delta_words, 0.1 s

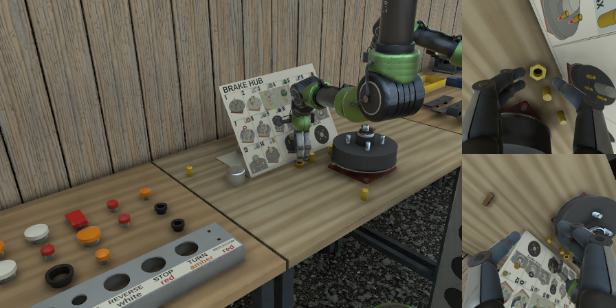R 453 415 1313, 0 100 0, -2 0 -100, 59, tips 0 -39 145, 12 38 146, -12 37 146. L 196 570 1199, 0 100 0, -7 0 100, 43, tips 0 30 146, 12 -29 147, -12 -29 147. Base. Camera 618, -2 43 90, 100 5 0

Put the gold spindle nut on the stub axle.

R open 1t500500500i500500500m500500500 L down 4 close 1t500500500i500500500m500500500 B500500500
